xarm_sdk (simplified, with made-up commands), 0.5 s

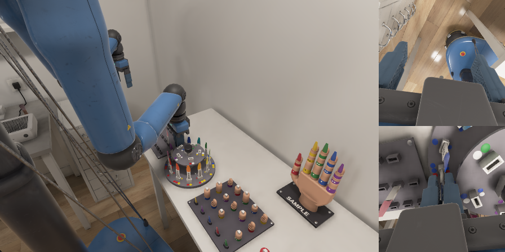R 382 -67 66, 0 0 -100, -26 -97 0, 10. L 444 425 173, 0 0 -100, 9 -100 0, 94. Base. Camera -40 -596 634, 55 60 -58, 71 -70 -5
right.set_servo_cartesian([382.2, -66.6, 66.5, 179.9, 0.2, -15.0])
right.set_gripper_position(93)
left.set_servo_cartesian([443.8, 425.1, 173.1, -179.9, 0.0, 4.9])
left.set_gripper_position(847)
base.move(0.0, 0.0, 0.0)

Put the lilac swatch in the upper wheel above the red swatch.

right.set_servo_cartesian([382.1, -66.6, 111.6, 179.9, 0.2, -15.0])
left.set_servo_cartesian([443.7, 425.1, 173.1, -179.8, 0.0, 4.9])
left.set_gripper_position(850)
base.move(-0.1, 0.0, 0.0)
